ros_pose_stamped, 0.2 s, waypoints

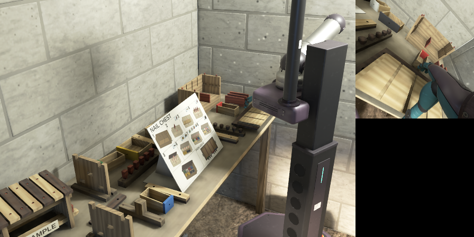R 360 -105 56, 7 3 -100, 89 44 8, 96, tips 15 -29 113, 21 121 114, 4 121 116, -12 122 112, -28 117 93. Base. Camera -1007 1295 930, 76 -49 -43, -55 -83 -3
pose: {position: {x: 0.3602, y: -0.1050, z: 0.0560}, orientation: {x: 0.526, y: 0.849, z: 0.033, w: 0.022}}
gripper: {position: 0.0960}
thumb: {thumb_x: 0.0153, thumb_y: -0.0288, thumb_z: 0.1134}
index: {index_x: 0.0212, index_y: 0.1211, index_z: 0.1143}
middle: {middle_x: 0.0042, middle_y: 0.1215, middle_z: 0.1156}
ring: {ring_x: -0.0124, ring_y: 0.1219, ring_z: 0.1119}
little: {little_x: -0.0281, little_y: 0.1168, little_z: 0.0926}
base: {forward: 0.0000, left: 0.0000, turn_left: 0.000}

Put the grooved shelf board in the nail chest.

pose: {position: {x: 0.3597, y: -0.1049, z: 0.0352}, orientation: {x: 0.526, y: 0.849, z: 0.033, w: 0.021}}
thumb: {thumb_x: 0.0153, thumb_y: -0.0274, thumb_z: 0.1138}
index: {index_x: 0.0213, index_y: 0.1184, index_z: 0.1155}
middle: {middle_x: 0.0041, middle_y: 0.1210, middle_z: 0.1160}
ring: {ring_x: -0.0124, ring_y: 0.1214, ring_z: 0.1123}
little: {little_x: -0.0284, little_y: 0.1190, little_z: 0.0907}
base: {forward: 0.0000, left: -0.0001, turn_left: 0.000}
